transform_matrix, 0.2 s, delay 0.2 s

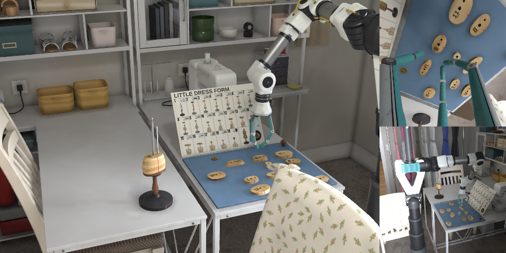R 198 -554 860, 3 0 -100, -4 100 0, 41, tips 0 -63 199, 8 4 199, -7 4 200. Base. Camera 1037 1018 1698, -29 -87 -39, -95 32 -1
matrix: -0.999 -0.036 0.030 0.198 -0.036 0.999 0.004 -0.554 -0.030 0.003 -1.000 0.860; gripper: 0.041; thumb: 0.000 -0.063 0.199; index: 0.008 0.004 0.199; middle: -0.007 0.004 0.200
base: 0.000 0.000 0.000

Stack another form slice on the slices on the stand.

matrix: -1.000 -0.006 0.002 0.171 -0.006 1.000 0.001 -0.564 -0.002 0.001 -1.000 0.813; middle: -0.007 0.004 0.199
